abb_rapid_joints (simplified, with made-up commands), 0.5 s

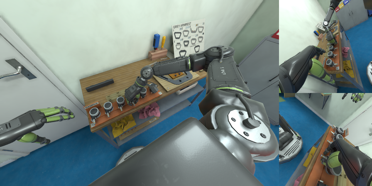R joints 88 59 -110 112 111 -44 -50, 378 -160 45, -3 0 -100, 2 100 0, 6, tips 15 32 124, 15 62 125, 7 43 69, -10 41 61, -22 39 57. L joints 56 84 -55 134 114 -43 -31, 335 170 197, 10 -29 -95, -33 89 -31, 96, tips 15 12 123, 21 -106 124, 4 -106 125, -13 -107 122, -28 -104 102. Torso joints 414. Base. Head -30 52. Camera 87 -37 556, 53 -31 -79, -50 -87 0
T_ROB_R: MoveAbsJ [88.3,58.6,-109.6,112.2,110.9,-43.6,-49.9], v10, fine, tool0;
T_ROB_R: g_MoveTo 5.7;
T_ROB_R: Set_thumb [15.1,31.8,124.4];
T_ROB_R: Set_index [15.5,62.0,125.3];
T_ROB_R: Set_middle [6.5,43.0,69.5];
T_ROB_R: Set_ring [-9.8,40.5,61.4];
T_ROB_R: Set_little [-21.8,38.9,56.7];
T_ROB_L: MoveAbsJ [55.9,83.9,-54.6,134.2,114.0,-43.4,-30.9], v10, fine, tool0;
T_ROB_L: g_MoveTo 96.0;
T_ROB_L: Set_thumb [15.0,12.0,123.1];
T_ROB_L: Set_index [21.1,-105.6,124.2];
T_ROB_L: Set_middle [4.0,-106.2,125.3];
T_ROB_L: Set_ring [-12.6,-106.9,121.5];
T_ROB_L: Set_little [-28.2,-104.4,102.2];
Set_torso [413.7];
Set_base [0.0,0.0,0.0];
Set_head [-30.0,52.1];

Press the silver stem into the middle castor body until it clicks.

T_ROB_R: MoveAbsJ [90.5,62.6,-112.5,116.6,110.1,-42.9,-49.8], v50, fine, tool0;
T_ROB_R: g_MoveTo 5.4;
T_ROB_R: Set_thumb [14.9,31.2,124.4];
T_ROB_R: Set_index [15.4,61.9,125.2];
T_ROB_R: Set_middle [6.6,43.1,72.7];
T_ROB_R: Set_ring [-9.8,40.4,65.5];
T_ROB_R: Set_little [-20.9,39.0,59.5];
T_ROB_L: MoveAbsJ [56.4,83.8,-54.2,134.1,114.3,-43.9,-30.5], v10, fine, tool0;
Set_torso [410.2];
Set_base [0.1,0.0,0.0];
